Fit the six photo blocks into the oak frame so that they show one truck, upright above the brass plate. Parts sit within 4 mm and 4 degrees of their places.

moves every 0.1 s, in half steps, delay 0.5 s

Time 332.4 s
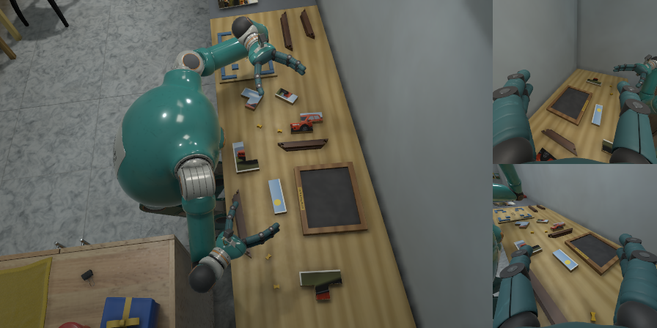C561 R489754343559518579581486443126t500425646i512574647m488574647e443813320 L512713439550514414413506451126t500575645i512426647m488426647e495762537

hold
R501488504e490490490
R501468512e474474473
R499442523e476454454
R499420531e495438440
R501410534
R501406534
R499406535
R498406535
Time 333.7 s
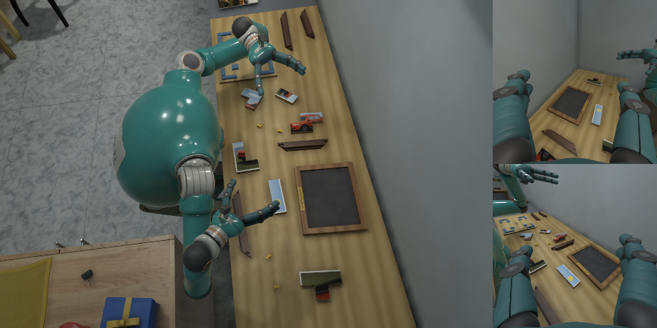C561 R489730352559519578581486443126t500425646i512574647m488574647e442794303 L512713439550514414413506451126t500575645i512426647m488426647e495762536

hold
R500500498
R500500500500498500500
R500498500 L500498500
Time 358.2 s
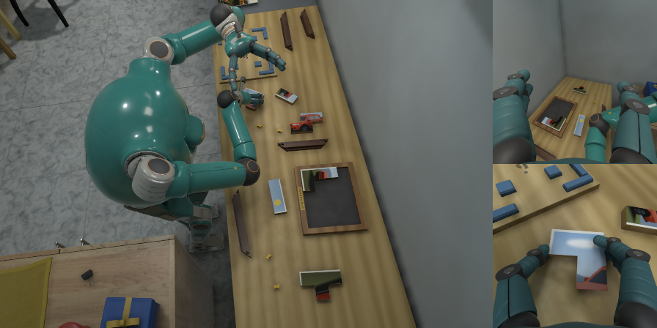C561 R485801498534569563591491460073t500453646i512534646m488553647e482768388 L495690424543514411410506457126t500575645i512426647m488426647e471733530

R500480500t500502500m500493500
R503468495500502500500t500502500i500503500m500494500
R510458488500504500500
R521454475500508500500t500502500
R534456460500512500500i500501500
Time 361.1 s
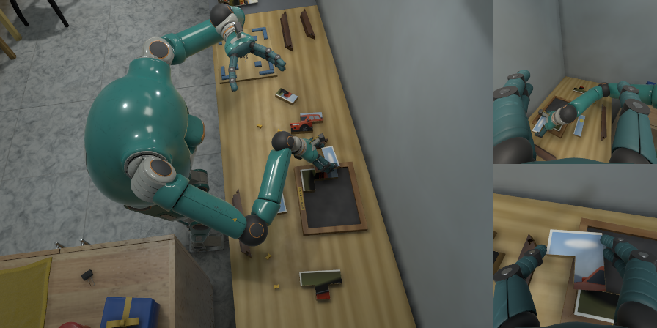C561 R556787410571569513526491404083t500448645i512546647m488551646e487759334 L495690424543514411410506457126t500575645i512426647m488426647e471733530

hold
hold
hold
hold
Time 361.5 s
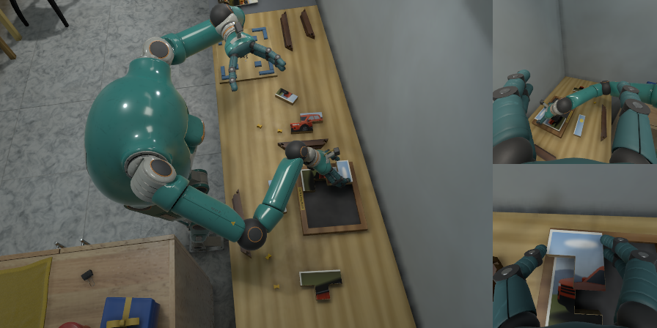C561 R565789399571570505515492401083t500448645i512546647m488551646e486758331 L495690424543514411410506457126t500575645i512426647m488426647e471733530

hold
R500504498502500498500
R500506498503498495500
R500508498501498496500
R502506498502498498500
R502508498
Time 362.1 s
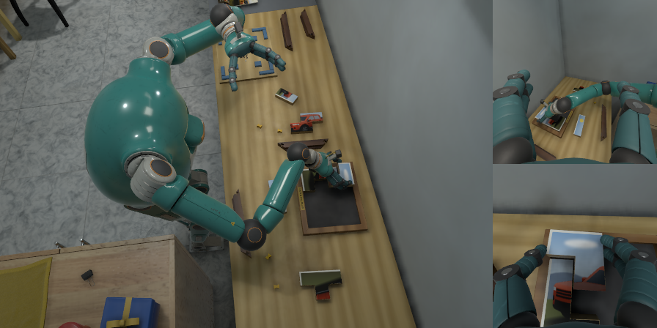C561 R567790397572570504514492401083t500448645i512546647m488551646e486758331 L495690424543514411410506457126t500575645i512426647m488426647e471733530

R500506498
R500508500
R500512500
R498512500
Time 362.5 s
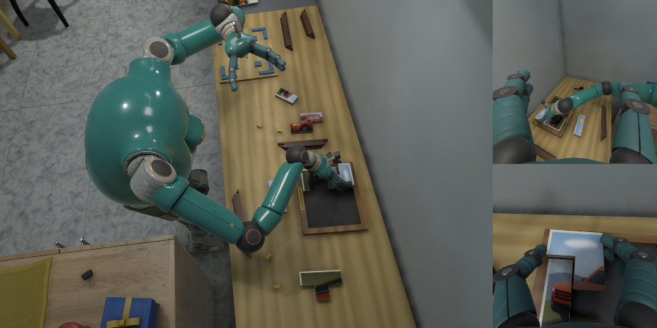C561 R567791397573568506514492401083t500448645i512546647m488551646e485759330 L495690424543514411410506457126t500575645i512426647m488426647e471733530

R496508501
R496508501
R498510500
R501510504
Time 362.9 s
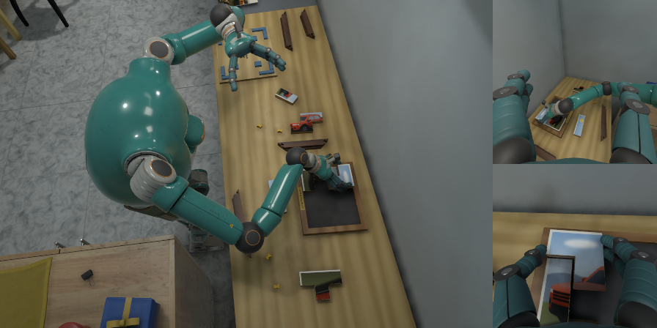C561 R567793397573568506515493401083t500448645i512546647m488551646e485760329 L495690424543514411410506457126t500575645i512426647m488426647e471733530

R503506505t500502500m500497500
Rt500501500m500499500
Rt500499500i500501500m500501500
Rt500498500i500503500m500502500
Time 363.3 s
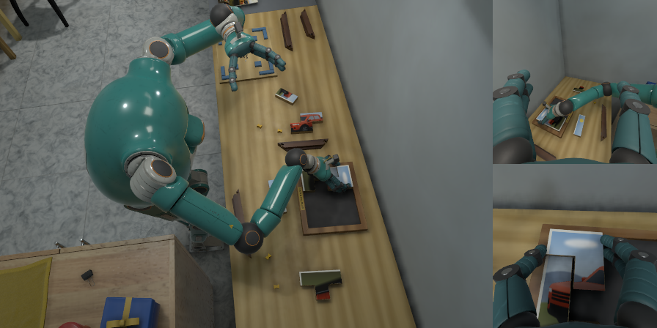C561 R567795397573568506515493401083t500448645i512546647m488551646e484761329 L495690424543514411410506457126t500575645i512426647m488426647e471733530

Rt500496500i500504500m500503500
Rt500495500i500507500m500505500
Rt500496500i500509500
hold
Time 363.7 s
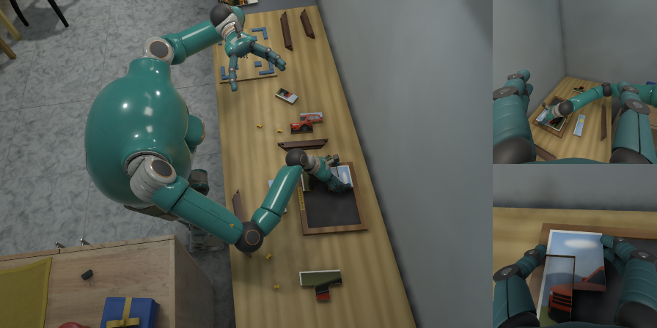C561 R567797397573568506515493401083t500448645i512546647m488551646e484761330 L495690424543514411410506457126t500575645i512426647m488426647e471733530

hold
Ri500501500
hold
hold
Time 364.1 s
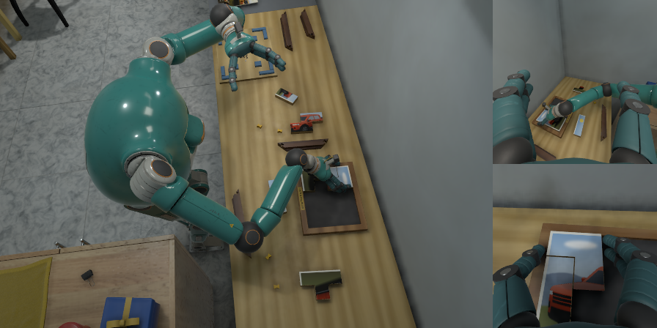C561 R567796397573568506515493401092t500444645i512551647m488555646e484761330 L495690424543514411410506457126t500575645i512426647m488426647e471733530

hold
R500488500
R500470500
R500450500
R500436502
R500434500
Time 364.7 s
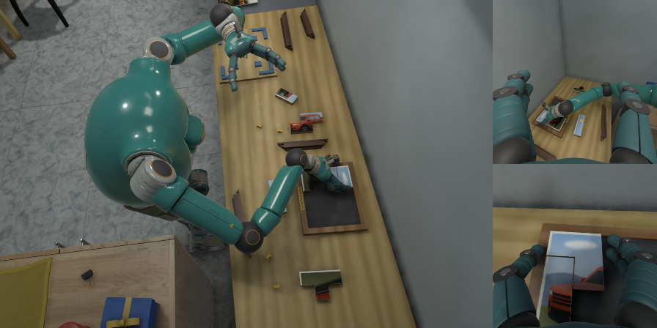C561 R567796397573568506515493401097t500442645i512556647m488556646e484761330 L495690424543514411410506457126t500575645i512426647m488426647e471733530

R500444500500498500500
R500468500
hold
hold
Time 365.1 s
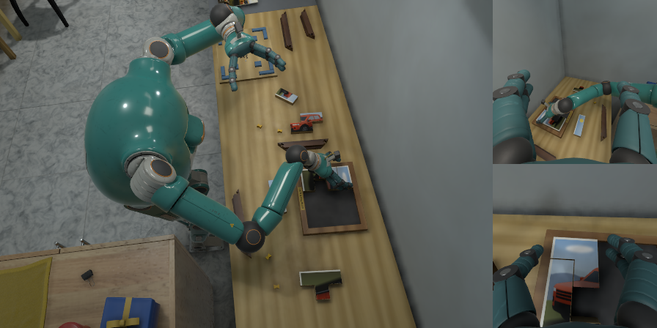C561 R567789397573568506515493401097t500442645i512556647m488556646e485759329 L495690424543514411410506457126t500575645i512426647m488426647e471733530

hold
B500501500
B500505498
B499510496
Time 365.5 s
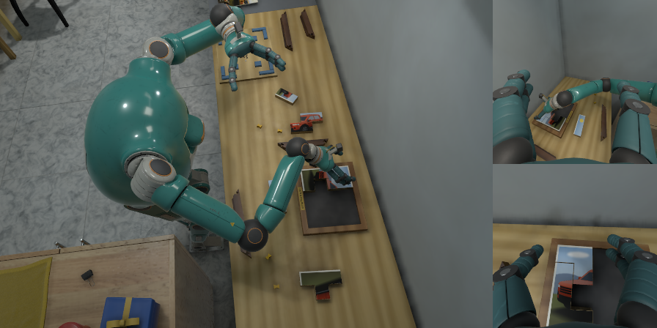C561 R567779397573568507516493401097t500442645i512556647m488556646e488753329 L495690424543514411410506457126t500575645i512426647m488426647e471733530

B499515493
B499520491
R500500502 B498524490
B498527488
B498531486
B497533485
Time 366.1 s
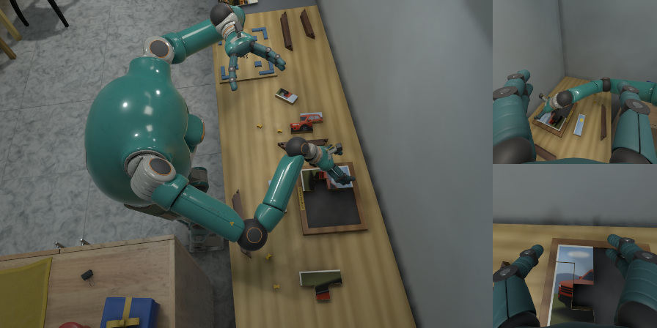C561 R566779398573568507515493401097t500442645i512556647m488556646e487753330 L494690425543515411410506458126t500575645i512426647m488426647e472733532

B497535485
B497536485
B498537484
B498536484
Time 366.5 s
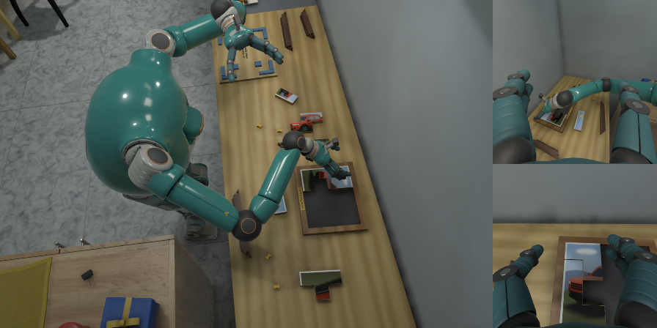C561 R564779403573568504512493401097t500442645i512556647m488556646e482753338 L493690432540515409408506461126t500575645i512426647m488426647e473733539

B498535485
B497533486
B497530487
B498527488
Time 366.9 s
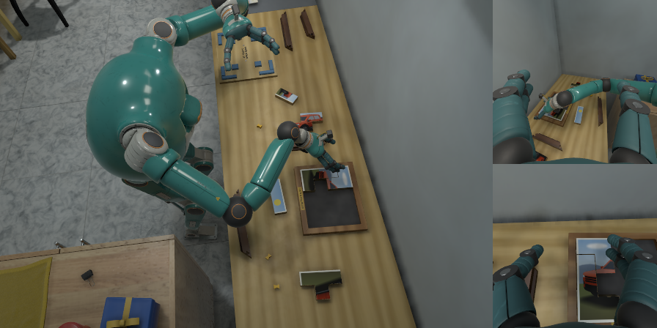C561 R560779411574568501508493401097t500442645i512556647m488556646e476753349 L490690443536514408407506465126t500575645i512426647m488426647e476733551

B499524489
B499519491
B499514494
B499510496
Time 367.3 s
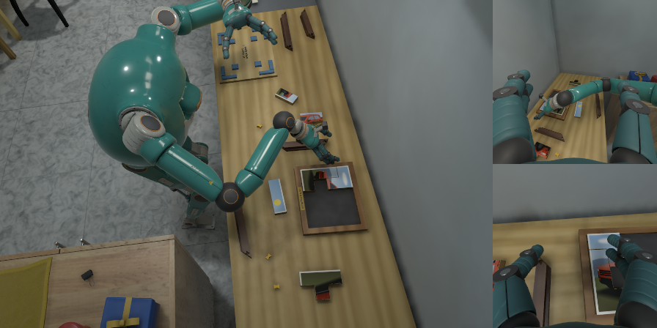C561 R557779419574568497503493400097t500442645i512556647m488556646e470753361 L489690454531514406405506469126t500575645i512426647m488426647e480733562

hold
hold
hold
hold
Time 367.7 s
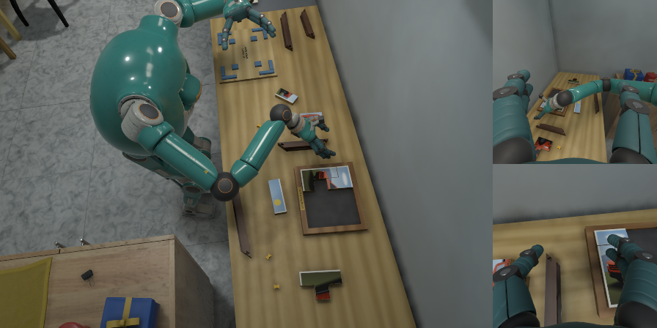C561 R555779424573568495500493400097t500442645i512556647m488556646e466753369 L488690461528514405404506472126t500575645i512426647m488426647e483733570

hold
R496500509500502500500t500502500i500499500m500497500
R492502520500504500500t500511500i500491500m500489500
R486504538498506500500t500512500i500489500m500487500
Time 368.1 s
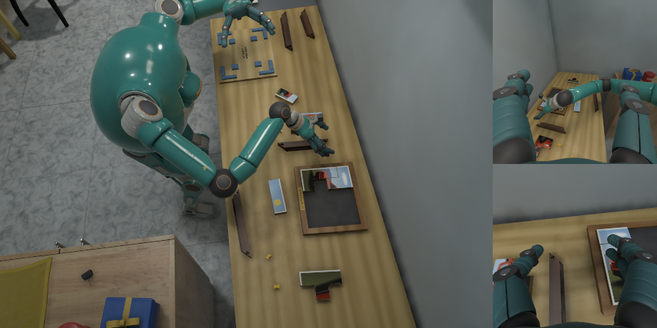C561 R555779425573568494499493400097t500442645i512556647m488556646e465753371 L488690463528514405404506473126t500575645i512426647m488426647e483733572

R479506554498510500500i500489500m500487500
R469508574498514502500t500505500i500488500m500489501e533502558
R463510590497516503500t500504500i500490500m500495500e544480568
R462508596496518501500t500505500i500495500m500496500e552462579
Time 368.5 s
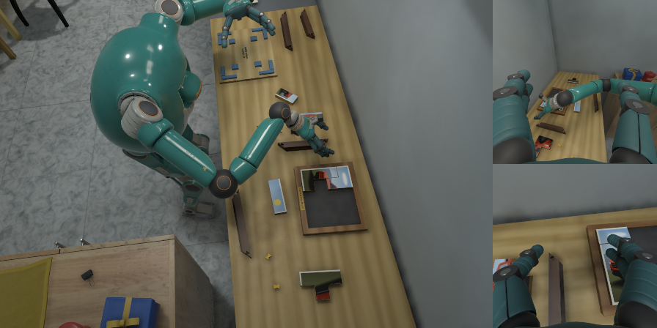C561 R555779426573568494498493400096t500443645i512556647m488556646e465753371 L488690463528514405404506473126t500575645i512426647m488426647e483733572

R460510599497518503500t500507500i500497500e550454587
R458512599497518505500t500502500i500494500m500494500e544454599
R460508599497518503500t500502500i500499500m500499500e536450609
R460512599497518503500t500507499i500495499m500495499e527452615
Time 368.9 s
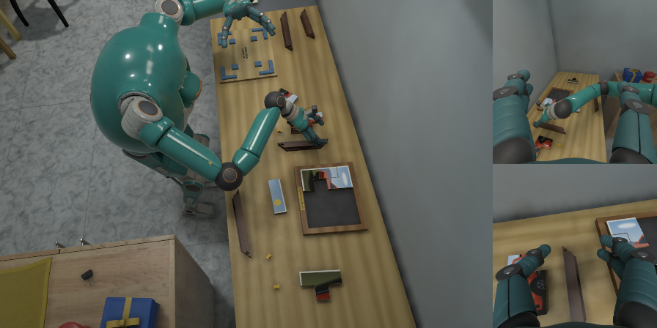C561 R550781437572568488491492401070t500454646i512543647m488541646e470755380 L488690463528514405404506473126t500575645i512426647m488426647e483733572

R460510599498518502500t500502500i500502500m500501500e516454619
R458514599499518504500i500502500e503458624
R460516597499518504500e490460629
R464522588498516502500e479472619
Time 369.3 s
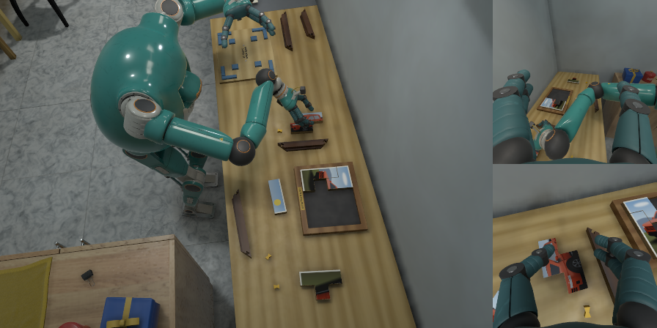C561 R541782458569568477478489403059t500460646i512536647m488536646e481746399 L488690463528514405404506473126t500575645i512426647m488426647e483733572

R468526577498514502500e472484605
R476526559498510502500e471500580
R484520540500506502500
R492516520500504502500
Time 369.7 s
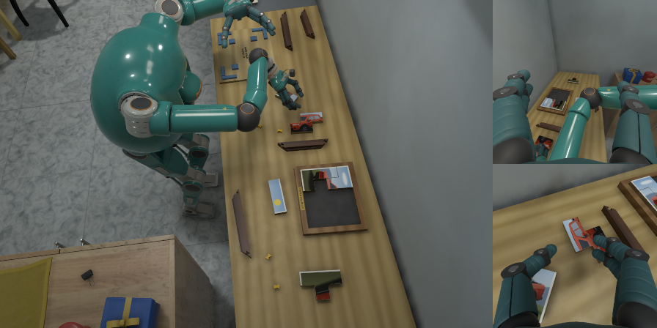C561 R532785479564569466465487407055t500463645i512535647m488535646e484736426 L488690463528514405404506473126t500575645i512426647m488426647e483733572

R497512507
R500506502
hold
hold
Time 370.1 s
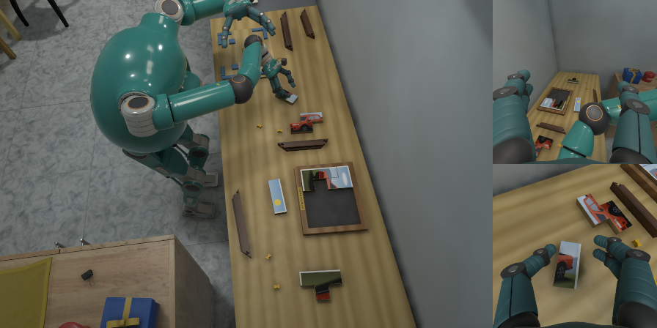C561 R525790494559569458456485412056t500462646i512536647m488536646e478732449 L488690463528514405404506473126t500575645i512426647m488426647e483733572

R500500500
hold
hold
R500512498
